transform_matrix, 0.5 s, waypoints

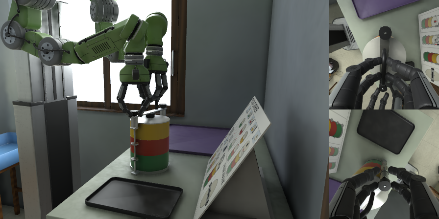R 470 -183 223, 0 0 -100, -82 -57 0, 15, tips 19 -15 146, 18 16 146, -18 22 147, -18 -21 147. L 477 -75 253, -2 -8 -100, 99 -16 -1, 4, tips 18 10 146, 18 -10 146, -18 -11 145, -18 9 145. Base. Camera 878 -874 384, -39 90 -19, 91 40 1
right matrix: 0.569 -0.823 0.001 0.470 -0.823 -0.569 -0.003 -0.183 0.003 0.001 -1.000 0.223; gripper: 0.015; thumb: 0.019 -0.015 0.146; index: 0.018 0.016 0.146; middle: -0.018 0.022 0.147; ring: -0.018 -0.021 0.147
left matrix: 0.162 0.987 -0.019 0.477 0.983 -0.163 -0.084 -0.075 -0.086 -0.005 -0.996 0.253; gripper: 0.004; thumb: 0.018 0.010 0.146; index: 0.018 -0.010 0.146; middle: -0.018 -0.011 0.145; ring: -0.018 0.009 0.145
base: 0.000 0.000 0.000

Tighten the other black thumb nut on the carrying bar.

right matrix: -0.555 -0.832 0.000 0.451 -0.832 0.555 0.001 -0.183 -0.001 0.000 -1.000 0.223; gripper: 0.000; thumb: 0.019 0.006 0.136; index: 0.018 -0.014 0.131; middle: -0.018 -0.016 0.129; ring: -0.018 0.016 0.129
left matrix: 0.160 0.987 -0.018 0.477 0.983 -0.161 -0.085 -0.076 -0.087 -0.004 -0.996 0.255; gripper: 0.000; thumb: 0.018 -0.019 0.129; index: 0.018 0.031 0.117; middle: -0.018 0.028 0.119; ring: -0.018 -0.029 0.118
